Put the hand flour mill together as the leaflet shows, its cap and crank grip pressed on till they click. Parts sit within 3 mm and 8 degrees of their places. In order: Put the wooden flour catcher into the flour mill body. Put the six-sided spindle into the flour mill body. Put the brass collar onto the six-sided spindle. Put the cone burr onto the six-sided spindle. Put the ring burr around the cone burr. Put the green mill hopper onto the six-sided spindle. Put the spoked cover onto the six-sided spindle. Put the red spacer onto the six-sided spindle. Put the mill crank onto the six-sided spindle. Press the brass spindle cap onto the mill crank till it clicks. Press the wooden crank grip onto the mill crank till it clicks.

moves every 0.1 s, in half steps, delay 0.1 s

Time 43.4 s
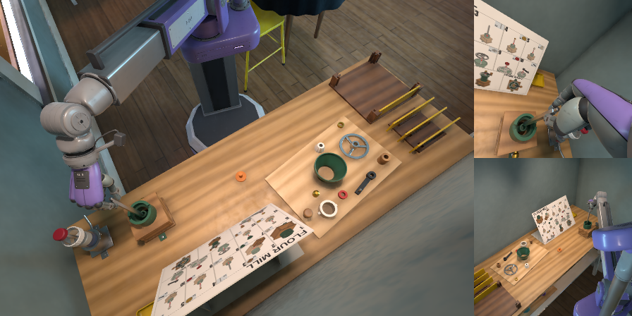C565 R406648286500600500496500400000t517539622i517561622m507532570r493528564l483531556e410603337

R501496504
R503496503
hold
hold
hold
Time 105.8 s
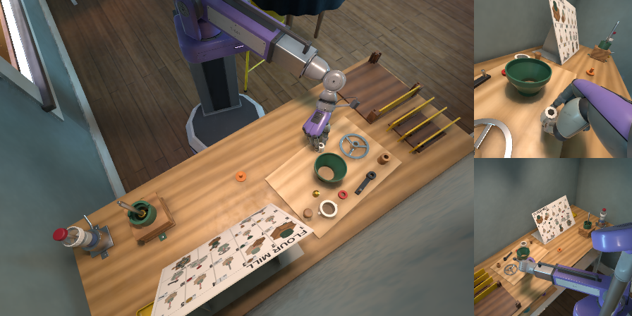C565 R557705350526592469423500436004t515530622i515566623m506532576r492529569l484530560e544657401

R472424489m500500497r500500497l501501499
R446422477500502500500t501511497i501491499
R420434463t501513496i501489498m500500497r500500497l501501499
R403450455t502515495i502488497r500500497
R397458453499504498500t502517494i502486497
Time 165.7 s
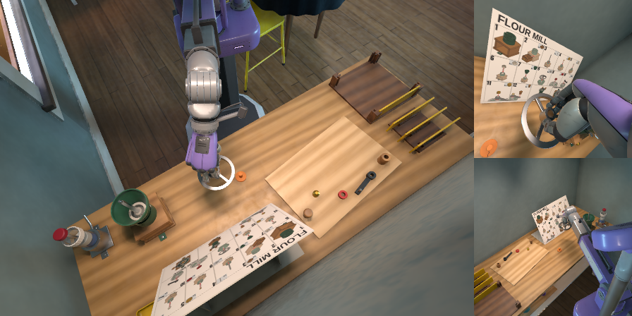C565 R463653306500600500479500402017t515531622i524564623m507562622r492529564l484531556e460608357

R389464463500516500500
R391464463501516502500
R391464463499516502500
R389464463498516501500
R391464465500516500500
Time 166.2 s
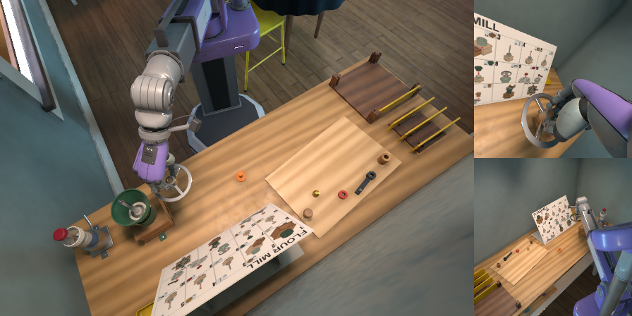C565 R438645297500600500466500406017t515531622i524564623m507562622r492529564l484531556e445602349

R391464465501516502500
R395464464499516502500
R403470468498516501500
R432492479
R464512491499506502500
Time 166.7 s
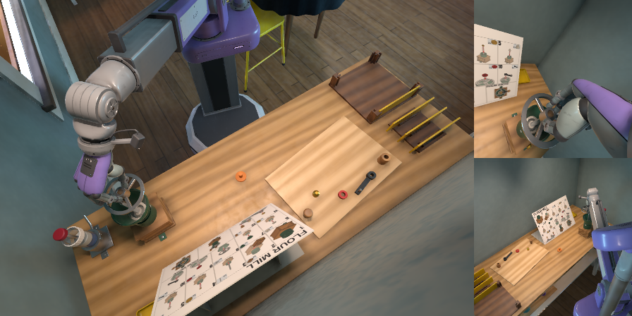C565 R412637288501600500454501411017t515531622i524564623m507562622r492529564l484531556e425594338

R489516497
hold
R501498502500500500500
hold
hold
hold
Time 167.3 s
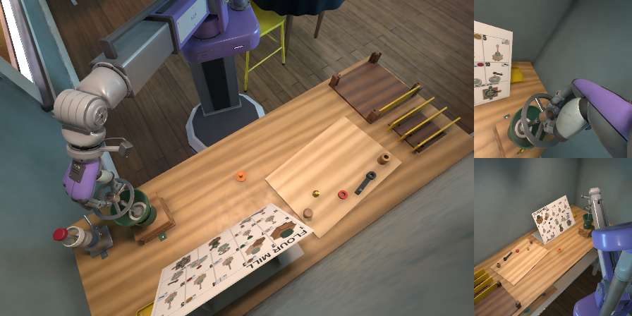C565 R407639286500600500452500412017t515531622i524564623m507562622r492529564l484531556e422596336

hold
R503498503
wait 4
R499502502
R499508502
R498510501500502500500
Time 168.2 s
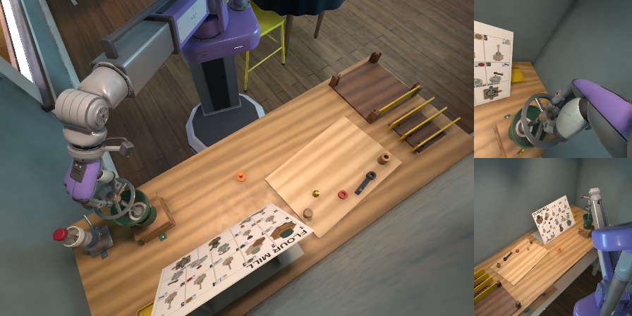C565 R407640287500600500452500412017t515531622i524564623m507562622r492529564l484531556e422597336

R498510501
R498510501
R498510501500502500500
R498510501
R499510502
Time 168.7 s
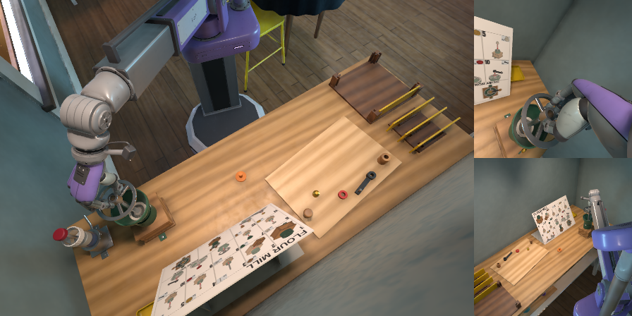C565 R407643286500600500450500413017t515531622i524564623m507562622r492529564l484531556e422599336

R499510502
R499508502
R499508502
R499510502
R501510502
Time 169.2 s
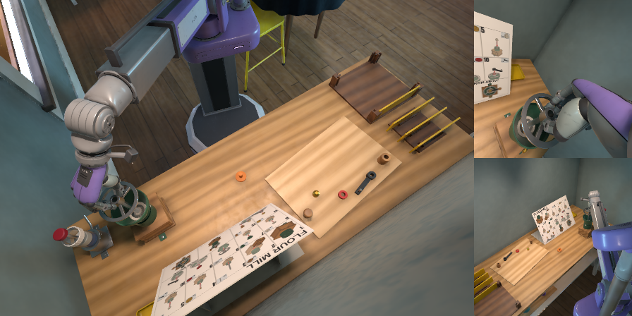C565 R407646286500600500450500413017t515531622i524564623m507562622r492529564l484531556e422602336

R501510502
R501510502
R498510501
R498510501
R499508502
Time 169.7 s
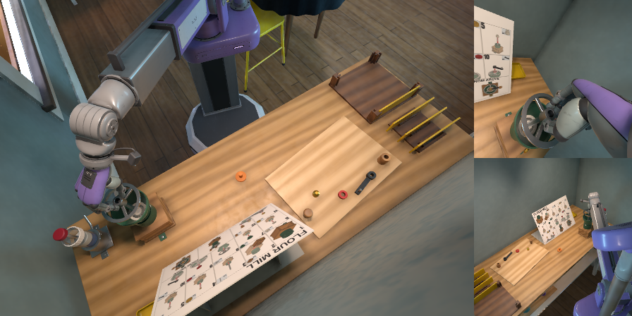C565 R407649286500600500450500413017t515531622i524564623m507562622r492529564l484531556e422605336

R499510502
R499510502
R499510502
R501510502
R501510502
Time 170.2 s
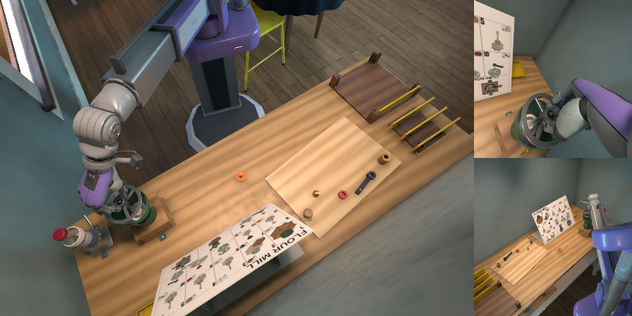C565 R406652286500600500450500413017t515531622i524564623m507562622r492529564l484531556e422607336

R501510502
R499508502
R498508501
R498510501
R499510502
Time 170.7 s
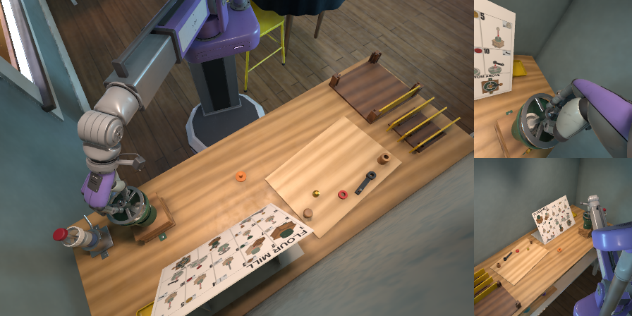C565 R406655286500600500450500413017t515531622i524564623m507562622r492529564l484531556e422610336

R499510502
R499510502
R501510502
R501510502
R500510500
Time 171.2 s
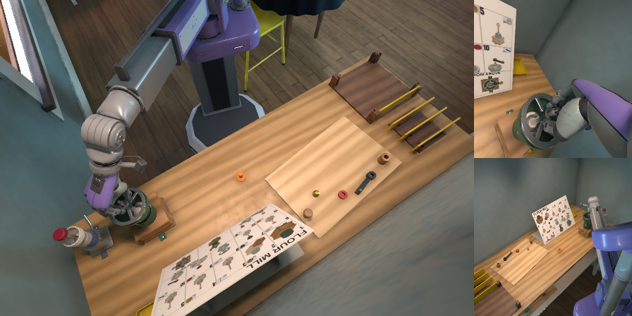C565 R406658286500600500450500413017t515531622i524564623m507562622r492529564l484531556e422612336

R498510501
R499506502
R499502502
hold
hold
R501500502t501509497i499495499m499495498r500500499
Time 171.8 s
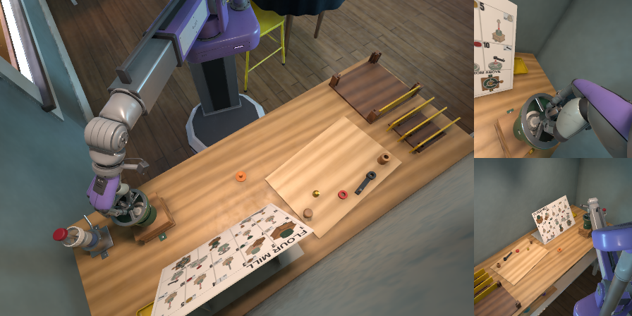C565 R406661286500600500450500413018t515530622i524564623m506562622r493529565l484531556e422614336

Rt500501500i500499500m500499500r500500499l500500501
Rt500499500i500501500m500501500r499500500l499500500
Rr499500500l501500500
Rt500499500i500501500m500501500r500500499l501500500
Ri500501500m500501500r501500500l501500500
Rt500496500i500505500m500505500
Rt500493500i500507500m500511500r500500504l500500502
Rt500494500m500509500r499501509l499500508
Rl500499509
Rt500499500r499502508l499501510
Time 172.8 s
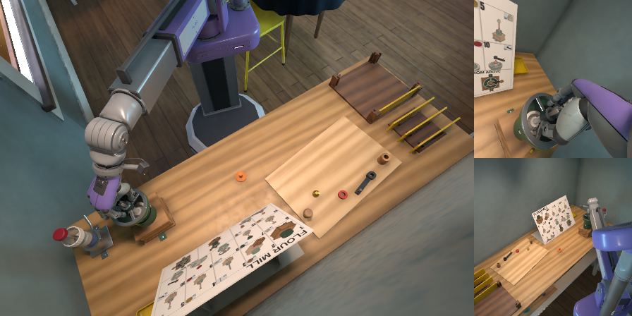C565 R406661286500600500450500413035t515522622i524572623m506573622r492529571l483531561e422615336

Rr499502505l499502507
hold
R501498504r500501502
R501492504l500500502
R501478502
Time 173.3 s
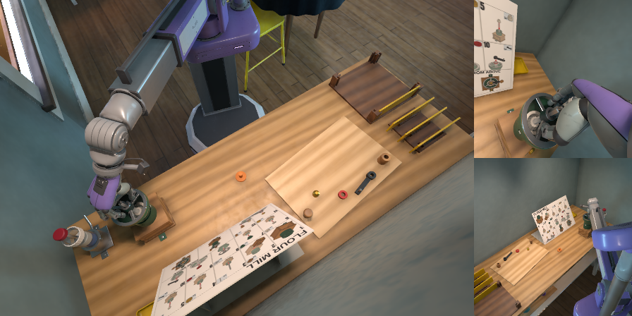C565 R406661286500600500450500413036t515522622i524573623m506573622r491531578l482532569e422615336

R499462502
R499444502
R499440502
R501448502
R501468502
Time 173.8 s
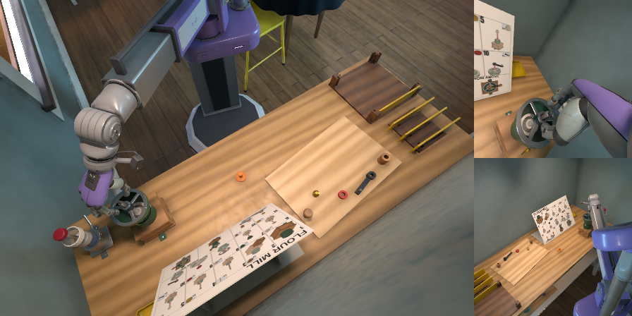C565 R406650286500600500450500413036t515522622i524573623m506573622r492532578l482532570e422604336

R501484502
hold
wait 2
Rt500497501i499504500m500497500
Rt500489502i497514500m499487494
Rt500478502i495524498m499472481
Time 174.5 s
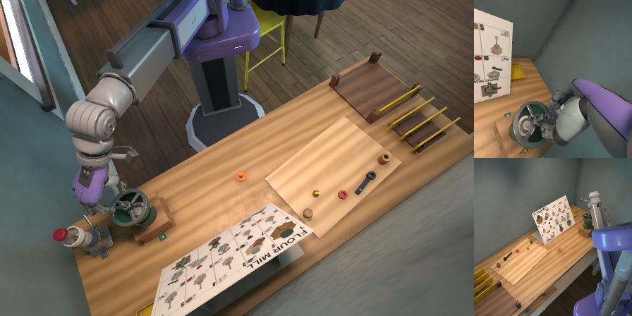C565 R406647286500600500450500413037t515521622i524573623m506573622r492532578l482532570e422603336

Rt501476500i495526496m499470471
Rt500478498i494518495m501478475
Rm501489482
Rm501495490
hold
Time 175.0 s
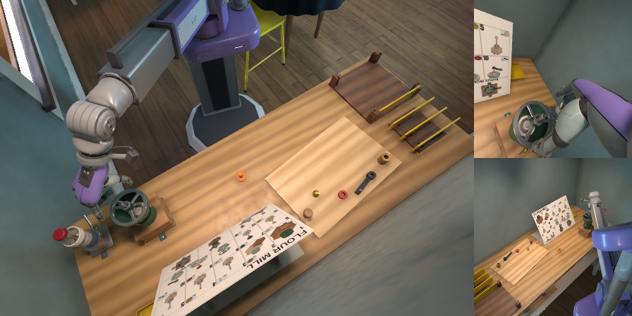C565 R406647286500600500450500413064t515491622i516603619m506538590r492532578l482532570e422603336

R499496502t500501500i499499500
R501480502t500505500i499496501
R504466501t501508500i500493502
R535472505500494500500t500510500i500491503
R569488511500486500500t500511500
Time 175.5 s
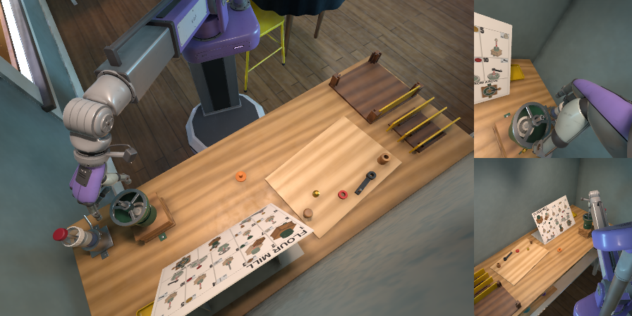C565 R407643286500600500450500413056t515496622i515598620m507536587r492532578l482532570e423599336

R599510513500482500500t500511500i500494502
R607524513500480500500t500511500i500493501
R613532514499480498500t500509500i500491501
R611534514499480498500t500507500i500490501
R613534514499480498500t500505500i500491501
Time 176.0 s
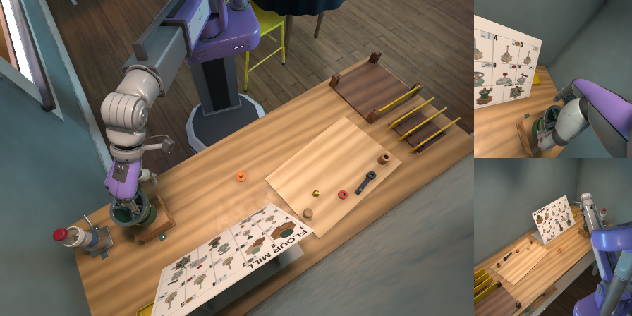C565 R429647289500600500463500407036t515510622i515588622m507536587r492532578l482532570e438603340

R611534514500480500500t500504500i500492501
R611534514500480500500t500504500
R611534514499478498500t500496500i500497500r500500499
R611534514499478498500i500506500
R609532515499480498500t500498500i500503500
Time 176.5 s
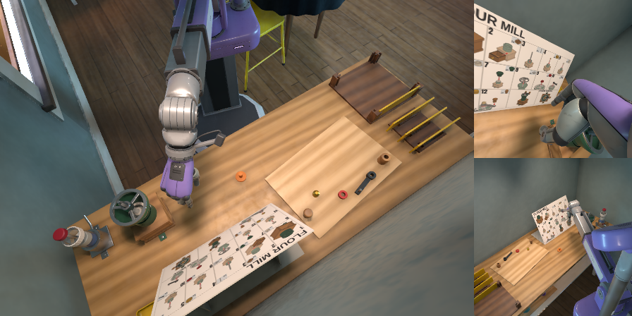C565 R457656292499600500480500402025t515516622i515577623m507536587r492532578l482532570e458611344

R611532514499480498500t500504500i500501500
R611534514501480498500i500499500
R611534514502480499500t500504500
R609534515500480500500
R611534514499478498500i500499500
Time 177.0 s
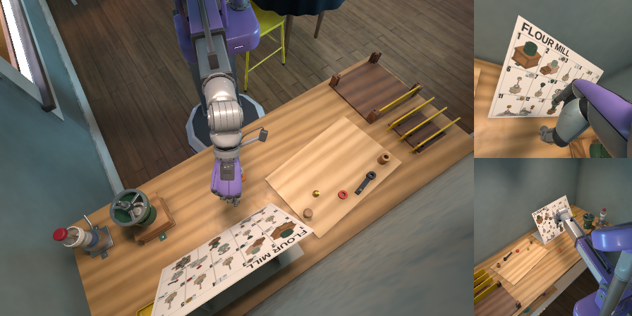C565 R485665295499600500497500400026t515517622i515579623m507536587r492532578l482532570e478618347

R609534515499478498500
R609532513499480498500
R609534515499480498500i500499500
R611532514499480498500
R609534515499480498500
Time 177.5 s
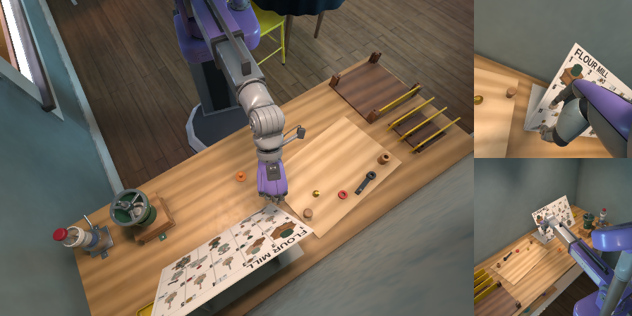C565 R517675298500600500517500401024t515518622i516578623m507536587r492532578l482532570e501627348

R609534513499480498500
R609532513499480498500t500505499i500498500
R609532513500480500500t500500499i500503500
R609532515499480498500t500499500i499500500
R609532515499480498500
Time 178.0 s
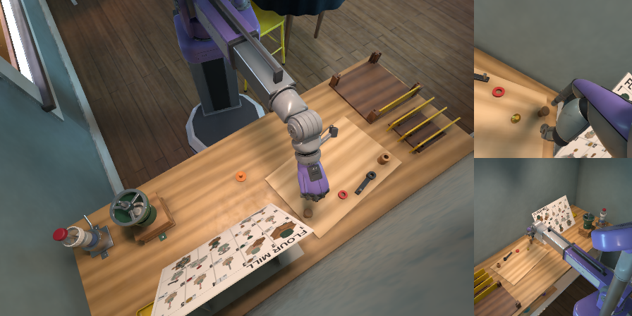C565 R545683301499600500533500406023t515520622i516579623m507536587r492532578l482532570e522635348

R609534515501480498500i499500500
R601536513499480498500i500501500
R587542510499482498500
R553544507i500505500
R524540504499496498500t501508499i501498500m500500499r500499499l501500499
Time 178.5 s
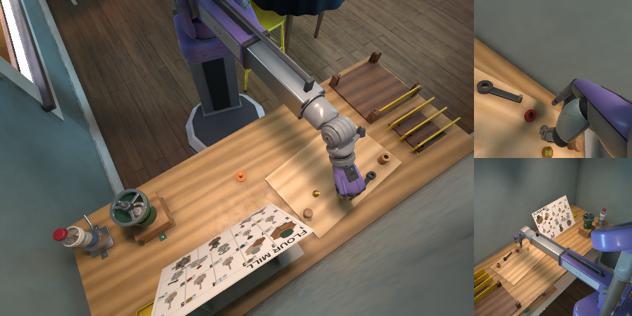C565 R568692303500600500547500412025t515518622i515579623m507536587r492532578l482532570e537642347

R501524502t501515497i501490500m500498496r500499496l501499496
R496508501t501519495i501483499m500498496l502499496
R496498501500500500500t499494501i499504500m500500501r500500501l500501502
Ri499507500
Rt499490503i499503500l500501502
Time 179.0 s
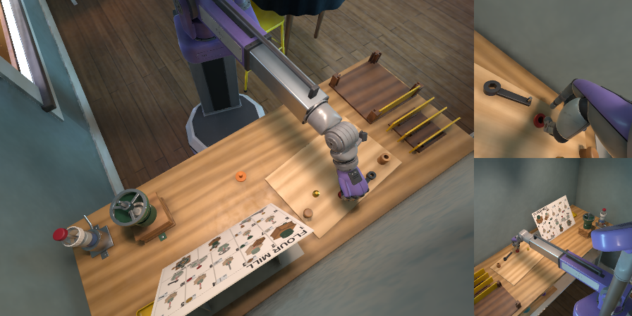C565 R571698304500600500549500413005t516532619i516569623m507535583r492531575l483531567e540647347

Rt500495501i500499500l500500502
Rt500497500i500500499l500500501
R494496502i500502500
hold
hold
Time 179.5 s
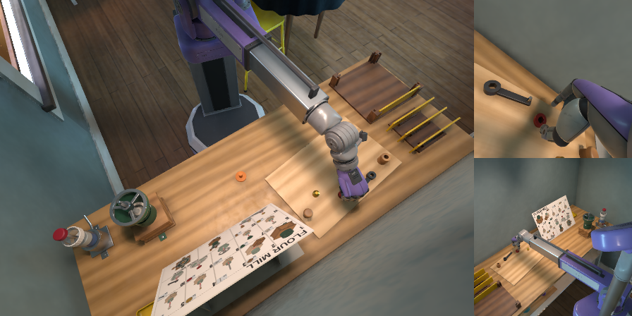C565 R571698304500600500549500413023t515518622i515577623m507536586r492531578l482532570e540647347

R498496501
hold
hold
R498510501
R498524501
R498534501
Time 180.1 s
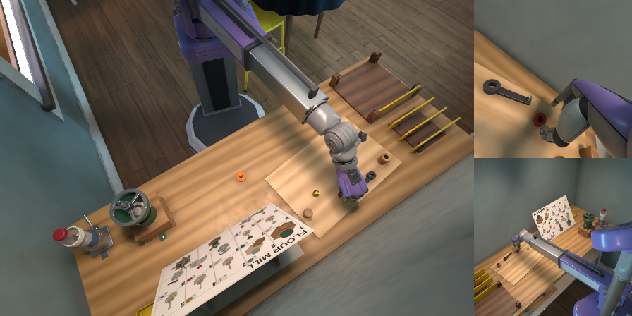C565 R571700304500600500549500413024t515518622i515577623m507536586r492531578l482532570e540649347

R497536503
R497532503
R499526502
R498514501
hold
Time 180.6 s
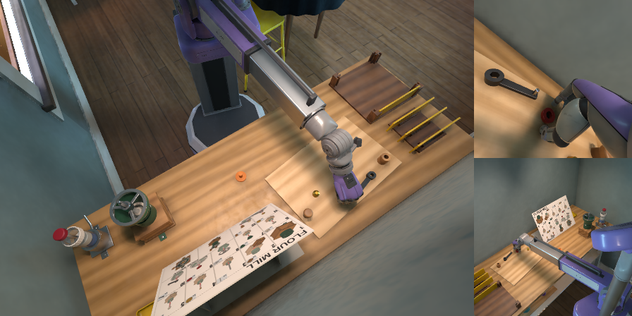C565 R571708304500600500549500413024t515518622i515577623m507536586r492531578l482532570e540654347

hold
Rt500504500i500492500
Rt500506500i500491500
Ri500491500
Rt500505500i501492499
Rt500504500i501494499
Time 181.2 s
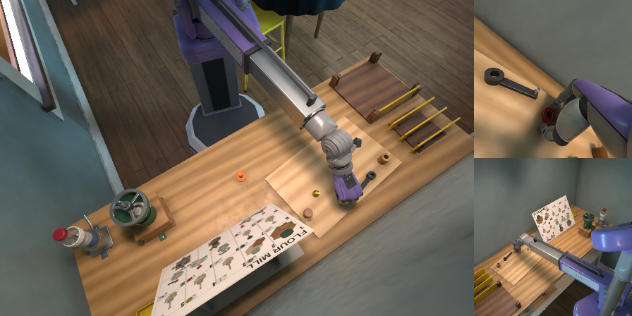C565 R571708304500600500549500413016t515521622i515569623m507536586r492531578l482532570e540655347

Rt500504500
Rt500501500i499503501
Rt501506498i499500500r500500499l501500500
Rt501510497i501494499m500499496r500499496l501500497
Rt501514497i502488498m500498496l502499496
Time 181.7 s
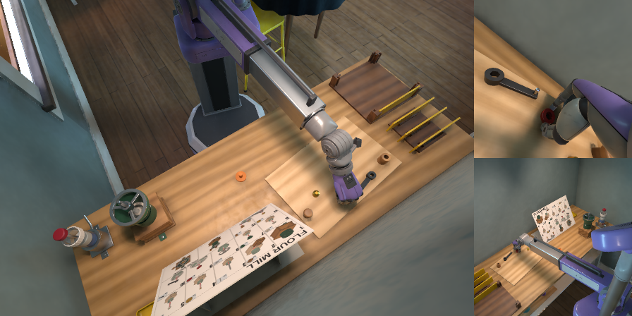C565 R571708304500600500549500413013t515523622i515566623m507536586r492531578l482532570e540655347

Rm500498496r500499496
Rt501511498m500498496r500499496l502499496
Rt501512497i501488498m500498496r500499496l501499496
Rm500499496r500499496
Rm500499496r500499496l501499496
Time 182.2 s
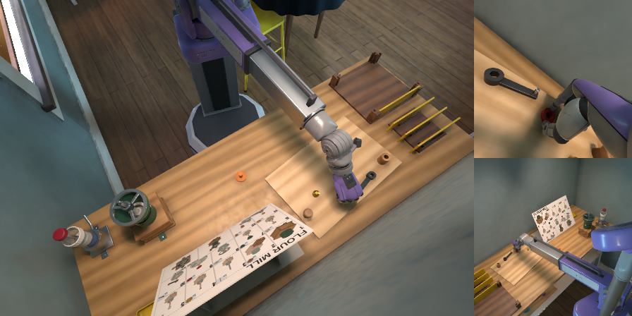C565 R571708304500600500549500413008t515526622i516564623m507533580r492530573l483531564e540655347

Rm500499496r500499496l501500496
R499490502m500499496r500499496
R499480502m500499496r500499496
R498472501i501490498m500500496r500500496l500501498
R496470501
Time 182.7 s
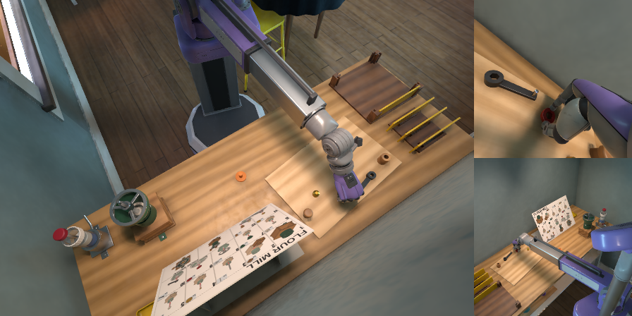C565 R571706304500600500549500413007t515526622i516564622m507532574r492528568l484530559e540654347

R496470501
R498474501m500501498r500500497
R498482501
hold
hold
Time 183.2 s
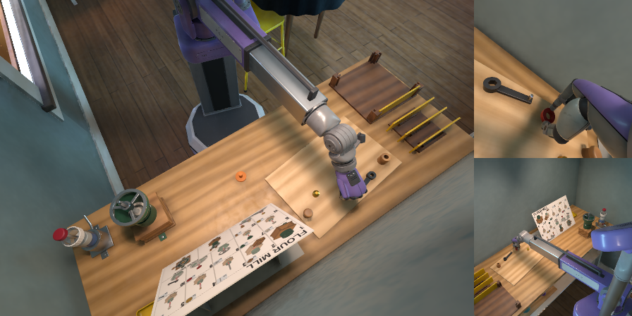C565 R571701304500600500549500413008t515526622i516564622m507533570r492528565l483531557e539649347

hold
R482492501500502500500
R462484498500504500500
R434474495500508500500
R415466491500512500500
R400460489500514500500
